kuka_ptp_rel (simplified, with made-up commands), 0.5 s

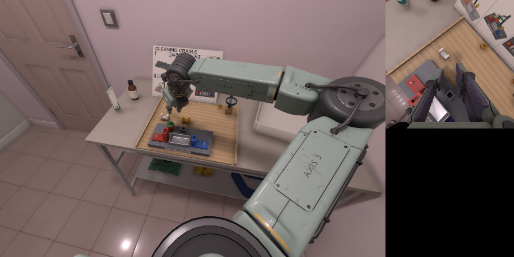R joints 38 107 -89 115 -90 62 28, 715 235 118, 33 30 -89, 79 -61 8, 26. Torso joints 547. Camera 232 21 569, 65 18 -74, 26 -96 0

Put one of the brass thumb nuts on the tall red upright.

PTP_REL {A1 -16.25, A2 -4.01, A3 -4.57, A4 -33.18, A5 9.61, A6 14.48, A7 -64.73}
GRIP(45.9)
